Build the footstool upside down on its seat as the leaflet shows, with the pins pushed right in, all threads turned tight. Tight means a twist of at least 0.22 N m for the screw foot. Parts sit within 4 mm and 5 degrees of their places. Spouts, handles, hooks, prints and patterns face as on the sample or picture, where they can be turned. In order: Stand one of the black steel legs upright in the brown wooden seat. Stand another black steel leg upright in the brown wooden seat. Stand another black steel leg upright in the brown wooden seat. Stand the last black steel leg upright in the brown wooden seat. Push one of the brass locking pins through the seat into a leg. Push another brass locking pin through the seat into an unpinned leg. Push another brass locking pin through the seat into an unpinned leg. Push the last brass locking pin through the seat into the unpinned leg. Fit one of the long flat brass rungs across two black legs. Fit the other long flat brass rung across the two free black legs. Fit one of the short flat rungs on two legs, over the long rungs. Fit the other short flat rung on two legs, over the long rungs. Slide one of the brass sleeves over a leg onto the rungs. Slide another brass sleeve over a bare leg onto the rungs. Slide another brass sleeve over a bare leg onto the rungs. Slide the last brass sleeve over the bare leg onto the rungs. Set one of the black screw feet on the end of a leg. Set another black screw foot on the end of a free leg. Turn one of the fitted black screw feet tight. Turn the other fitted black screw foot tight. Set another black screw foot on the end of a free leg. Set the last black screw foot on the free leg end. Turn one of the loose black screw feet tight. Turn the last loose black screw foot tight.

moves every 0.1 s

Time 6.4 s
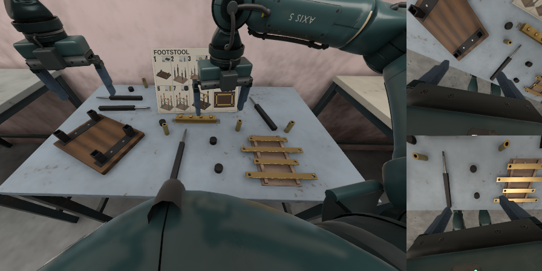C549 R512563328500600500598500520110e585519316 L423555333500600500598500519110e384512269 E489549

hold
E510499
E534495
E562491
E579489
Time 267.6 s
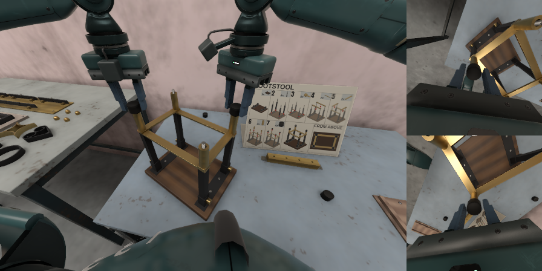C542 R521549328499600500430499571039e585511293 L455550331500600500599500515039e392508291 E508542

R500500500500437500500e500506502 L499500499500437500500e502490493
R500500499500437500500e500500500 L500499500500438500500
R500499500500437500500 L500499500500438500500
R500500500500437500500e501498499 L500500500500437500500
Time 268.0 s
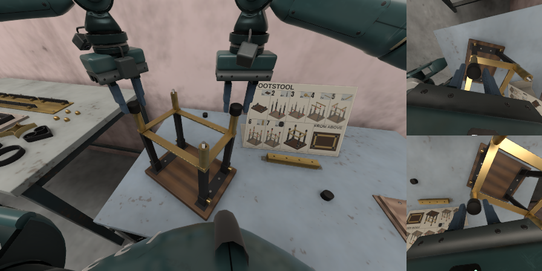C542 R521549328499600500401499490039e585513294 L454549331500600500550500586039e393503288 E508542

R500501500500437500500e501498498 L500501500500437500500
R500499499500451501495 L500500499500450500495
R500500500500474501500 L500499499500474500500
R500500501500493500495 L500500500500493500495
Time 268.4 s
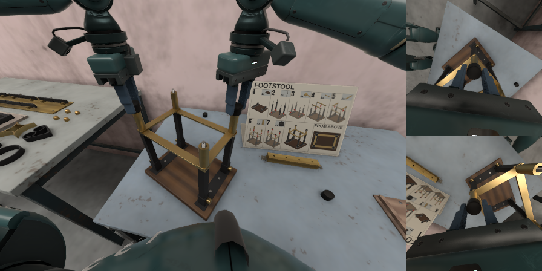C542 R521548328498600500422499438031e585513294 L454549331500600500496500600031e394500286 E508542

hold
R500500500500500500495 L500500500500500500495
R500500500500500500500
R500500500500500500495 L500500500500500500495
L500500500500500500504
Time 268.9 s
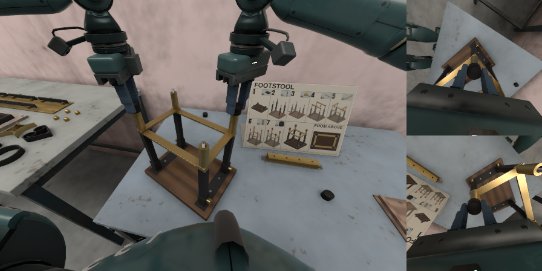C542 R521548328499600500421499438030e585513294 L454549331500600500496500600031e394500287 E508542

R500500500500514500504 L500500500500514500500e500500500
R500500500500537500500e501491496 L500500501500538500500
R500500500500555500500 L500500501500556500500
R500500500500562500500e501488494 L500500500500561500500
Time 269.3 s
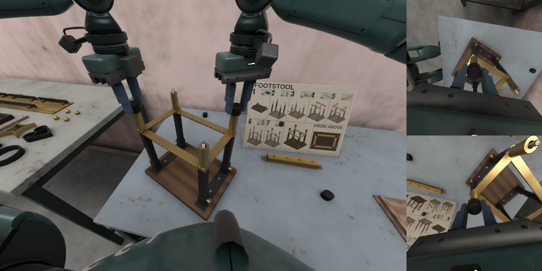C542 R521549328498600500405498467030e585511293 L454549331500600500530500596031e393502288 E508542

R500500500500563500500 L500500500500562500500
R500500500500563500500e499487494 L500500500500563500500e498509505
R500500500500563500500 L500500501500563500500
R500500500500563499500e497486493 L500500500500563500500e499507504
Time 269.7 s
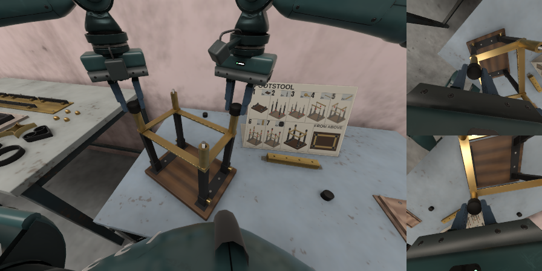C542 R521549328498600500422498562030e585506290 L454549331500600500596500527031e392507290 E508542

R501500500499563500500 L500500500500563500500
R501500500499563500500e497485492 L500500500500563500500
R501500500499563500500 L501500500500563500500
R500500500499563499500e494484492 L500500500500563500500e499507504
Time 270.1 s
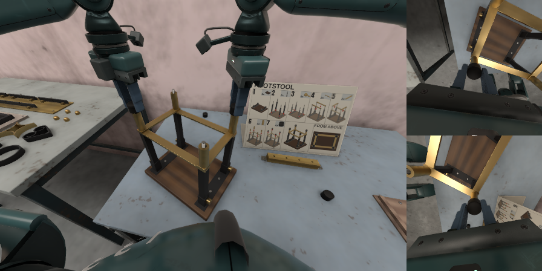C542 R521549328498600500500500600030e584500287 L455549331500600500581500442031e392510292 E508542

R501500500499563499500 L500500500500563500500
R501500500500563500500e494484491 L500500499500563500500
R501500500500563500500 L500500499500563500500
R501500500499563500500e492484490 L500500499500563500500e499506502
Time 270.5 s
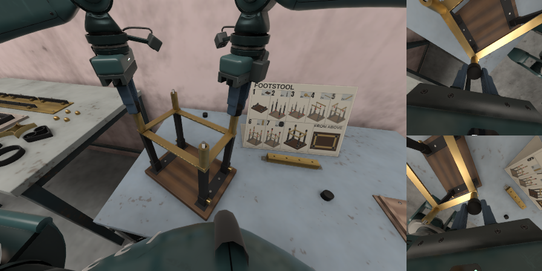C542 R521549328498600500578501563030e582494284 L455550331500600500505500400031e392514294 E508542

R501500500499563500500 L500500500500563500500
R500500499500563500500e489484489 L500500500500563500500
R500500499500563500500 L500500500500563500500e500507503
R500500499500563500500 L500500500500563500500
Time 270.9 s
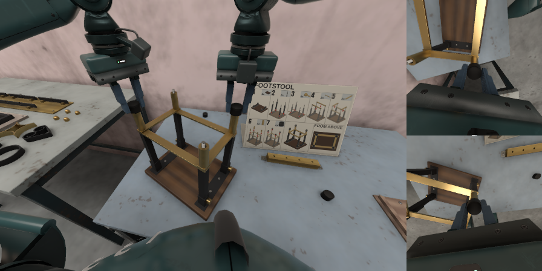C542 R521549328498600500598502478030e578487279 L455549331500600500425500434031e392516295 E508542

R501500500500563500500e495493495 L500500500500563500500e500506503
R501500500500563500500e499498500 L500500500500563500500
R501500500500563500500e501501501 L499500500500563500500
R500500500500563500500e499500500 L499500500500563500500
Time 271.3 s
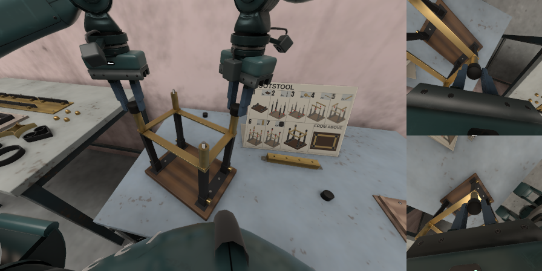C542 R521549328498600500554501416030e577486278 L455550331500600500400500506031e392519297 E508542

R500500500500550500500e500501501 L499500500500550500500
R500500500500526499500 L500500500500526500500
L500500500500508500500
hold
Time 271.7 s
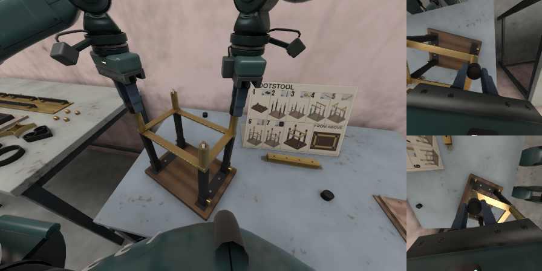C542 R521549328498600500500500400030e576486278 L454549331500600500419500558031e392521297 E508542

hold
R501500500500500500510 L500500500500500500510
R501500500500500500509 L500500500500500500508
R500500500
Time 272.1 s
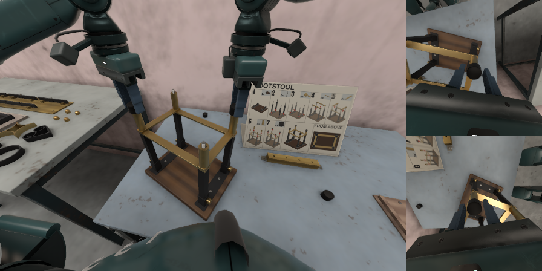C542 R521549328498600500500500400039e577486278 L454549331500600500419500559039e392521297 E508542

hold
R499500500500487500500 L500500500500486500500
R500500500500463500500 L500500500500463500500
R500500500500445500500 L500500500500445500500e500493497
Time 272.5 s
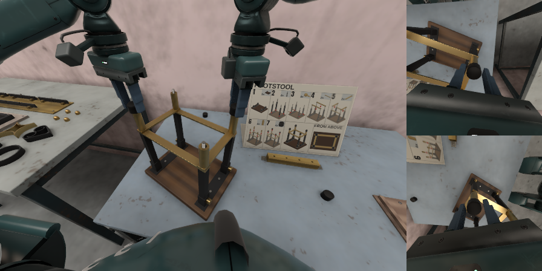C542 R521549328498600500523500403039e578488280 L454549331500600501408500538039e392520297 E508542

R500500500500438500500 L501500500500438500500
R500500500500437500500e508515510 L501500500500437500500
R500501500500437500500 L500500500499437500500
R500500500500437500500e506514509 L500500500500437500500e500491496
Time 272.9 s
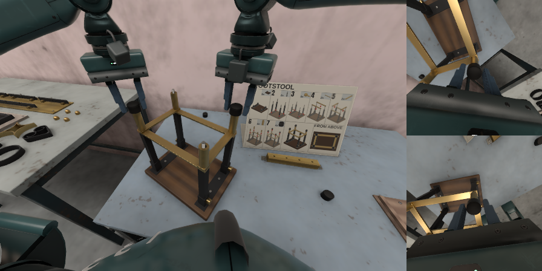C542 R521549328499600500590501456039e582495284 L455550331500600500412500453039e392518296 E508542

R500500500500437500500 L501500500500437500500
R500500500500437500500e504514508 L501499500500437500500
R499501500500437500500 L500500501500437500500e501491496
R499500500500438500500 L500500501500437500500
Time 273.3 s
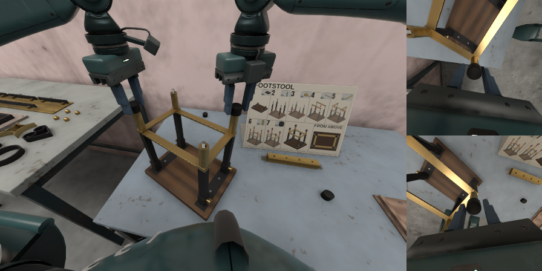C542 R521549328499600500590501543039e584501288 L455549331500600501482501402039e392514294 E508542

R500500500500437500500e502513508 L500500500500437500500
R500500500500437500500 L500500500500437500500
R499500500500437500500 L500500500499437500500e501490495
R499500500500437500500 L500500500500437500500
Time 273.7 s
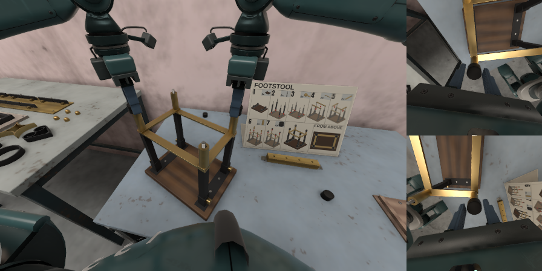C542 R521549328498600500523500597039e585507291 L455550331500600500565500424039e392511293 E508542

R500500500500437500500e500511506 L500500500500437500500
R500500500500437500500 L499500500500437500500
R500500500500437500500e500510505 L499499500500437500500e501491495
R499501500500437500500 L500500500500437500500
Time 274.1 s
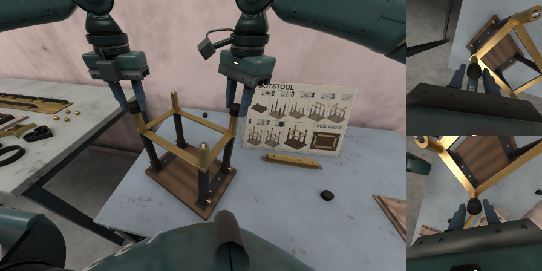C542 R521549328498600500438499579039e585512293 L455550331499600500600501504039e392508291 E508542

R500500500500437500500e499505502 L500500500500437500500e501490494
R500500500500437500500e500499499 L500500500500438499500
R500500500501437500500 L500499500500437500500
R500500500501437500500e501499499 L500500500500437500500e502490494
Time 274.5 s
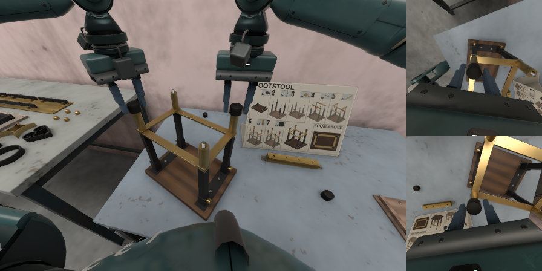C542 R521549328499600500400499501039e585513294 L454549331500600500560500580039e393504289 E508542

R500501500500437500500e501498499 L500500500500437500500
R500499499500451500495 L499500499500451500495
R500500499500474500500 L500500499500474500500
R500500501500493500495 L500500500500493500495
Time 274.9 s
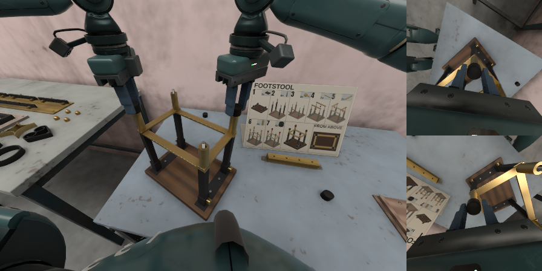C542 R521549328499600500421499439034e585514294 L454550331500600500497500600034e394501286 E508542

R500500500500500500495
R500500500500500500495 L500500500500500500495
hold
R500500500500500500495 L500500500500500500495
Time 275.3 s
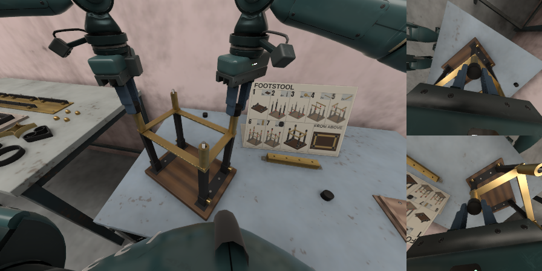C542 R521549328499600500422499438031e585514294 L454550331500600500496500600030e394501286 E508542

L500500500500500500504
R500500500500514500504 L500500500500514500500
R500500500500538500500e500492496 L500500501500538500500
R500500500500555500500 L500500501500555500500e498509505
